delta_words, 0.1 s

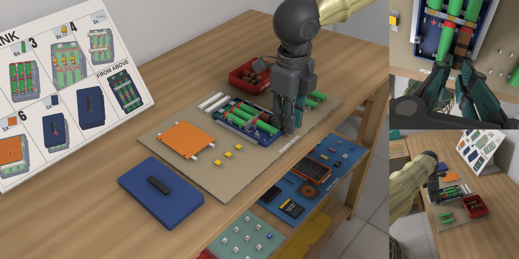R 161 511 621, 0 100 0, 73 0 68, 17. Camera 556, -6 64 77, 100 9 0

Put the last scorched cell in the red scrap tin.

R up 10 close 8
